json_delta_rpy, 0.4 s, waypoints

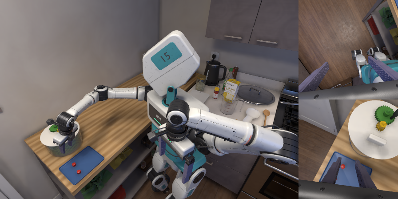R 616 -261 140, 20 -27 -94, -79 -61 1, 45. L 265 262 341, 0 0 -100, 0 -100 0, 128. Base. Camera 536 549 919, -42 -70 -57, -85 53 -2

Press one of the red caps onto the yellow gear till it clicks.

{"right": {"position": {"x": -0.2, "y": 26.8, "z": -72.7}, "rotation": {"roll": 0.2, "pitch": -0.4, "yaw": -0.7}}, "left": {"position": {"x": 0.1, "y": -0.1, "z": 0.0}}, "base": {"forward": 0.0, "left": -0.1, "turn_left": 0.0}}
